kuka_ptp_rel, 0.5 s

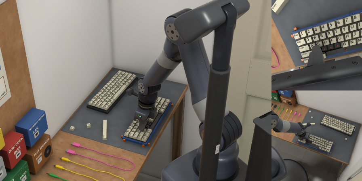R joints -10 35 113 8 24 -30, 416 79 42, 12 8 -99, 56 -83 0, 0. Torso joints 498. Base. Camera -745 835 1252, 68 -43 -59, -54 -84 -2

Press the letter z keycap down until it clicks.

PTP_REL {A1 -0.03, A2 -0.77, A3 0.08, A4 -0.26, A5 0.46, A6 0.41}
GRIP(28.0)
SET_torso({t1 -0.9})
